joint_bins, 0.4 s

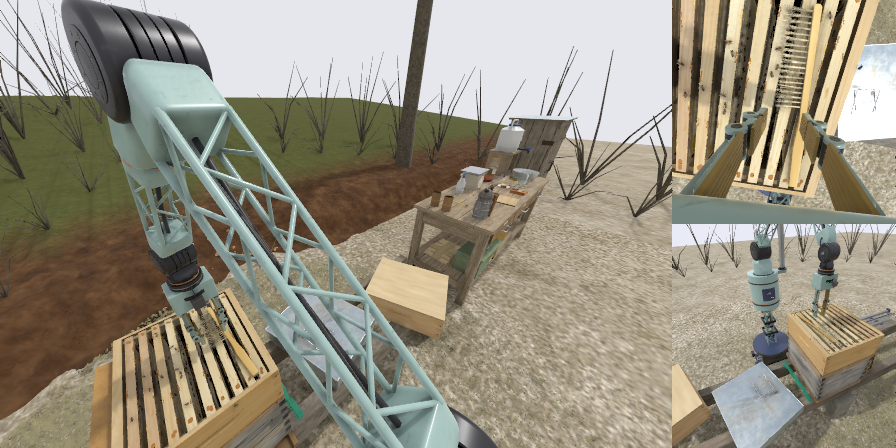R joints -14 41 113 -5 26 13, 719 156 1027, 1 -3 -100, 8 -100 3, 57. Torso joints 280. Base. Camera 49 151 1736, 67 -57 -48, -65 -76 0

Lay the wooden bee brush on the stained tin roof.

143 124 140 145 119 93 87 128 128 128 128
